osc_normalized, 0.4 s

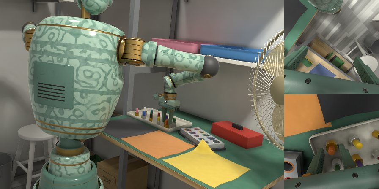R 379 -338 45, 0 1 -100, 50 87 1, 36. L 341 169 232, 0 0 -100, 0 100 0, 110. Base. Camera -1096 -669 519, 93 30 -22, 33 -94 8

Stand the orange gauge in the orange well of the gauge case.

[0.002, 0.000, 0.002, -0.005, 0.014, 0.000, 1.00, 0.000, 0.000, 0.000, 0.000, 0.000, 0.000, -1.00, 0.000, 0.000, 0.000]
